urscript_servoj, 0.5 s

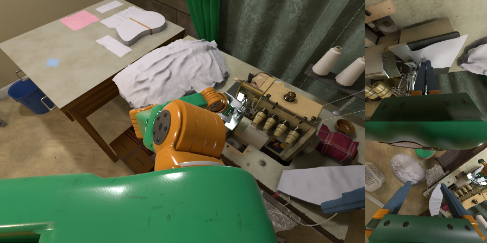R joints 141 -1 -86 82 -39 98 -91, 224 45 1186, 0 0 -100, 0 100 0, 80. L joints 146 146 -147 94 34 -41 16, 280 499 821, 52 38 -76, -58 82 0, 2. Torso joints 843. Camera 56 73 1399, 4 55 -83, 100 -7 0
servoj([2.4625, -0.0252, -1.4998, 1.4319, -0.6857, 1.7038, -1.5881]) # right
rq_move(0) # right
servoj([2.5533, 2.5496, -2.5600, 1.6368, 0.5962, -0.7224, 0.2716]) # left
rq_move(249) # left
set_torso([0.843])

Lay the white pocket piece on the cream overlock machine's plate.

servoj([2.4627, -0.0340, -1.5001, 1.4178, -0.6855, 1.7086, -1.5917]) # right
servoj([2.5554, 2.5521, -2.5601, 1.6197, 0.6075, -0.7076, 0.2535]) # left
rq_move(211) # left
set_torso([0.842])
